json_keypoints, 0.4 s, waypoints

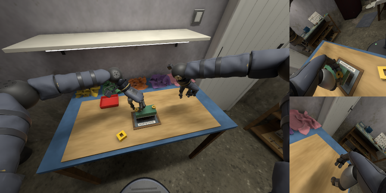R 566 -266 148, 0 0 -100, 33 -94 0, 36, tips 15 22 124, 24 72 125, 6 72 125, -10 40 66, -21 39 60. L 492 33 121, 0 1 -100, 30 95 1, 17, tips 14 -31 124, 24 -63 125, 7 -63 125, -10 -40 61, -21 -40 55. Base. Head -2 43. Camera 133 -2 556, 73 -2 -69, -3 -100 0
{"right": {"points": [565.6, -265.8, 267.9, 556.5, -239.4, 147.9, 574.7, -291.9, 147.9], "thumb": [15.1, 21.6, 124.0], "index": [23.6, 72.4, 125.1], "middle": [6.0, 72.1, 124.9], "ring": [-9.8, 40.1, 65.9], "little": [-20.8, 39.1, 59.5]}, "left": {"points": [492.1, 32.3, 241.3, 497.6, 51.0, 121.4, 486.5, 15.8, 121.1], "thumb": [13.6, -31.3, 124.3], "index": [23.5, -63.1, 125.2], "middle": [6.6, -63.2, 124.7], "ring": [-9.9, -40.5, 60.5], "little": [-20.9, -40.4, 54.5]}, "base": [0.0, 0.0, 0.000], "head": [-0.033, 0.755]}

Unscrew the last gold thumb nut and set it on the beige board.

{"right": {"points": [565.0, -266.2, 268.1, 556.1, -239.7, 148.1, 574.4, -292.5, 148.1], "thumb": [15.2, 21.5, 124.0], "index": [23.7, 72.5, 125.0], "middle": [6.0, 71.5, 124.9], "ring": [-9.8, 40.2, 65.6], "little": [-21.1, 39.1, 59.4]}, "left": {"points": [492.3, 32.4, 241.9, 488.4, 42.8, 121.9, 495.4, 22.2, 121.8], "thumb": [17.8, -49.0, 119.2], "index": [22.7, -54.2, 122.7], "middle": [5.6, -55.1, 122.3], "ring": [-9.9, -41.5, 56.8], "little": [-21.2, -40.8, 51.9]}}
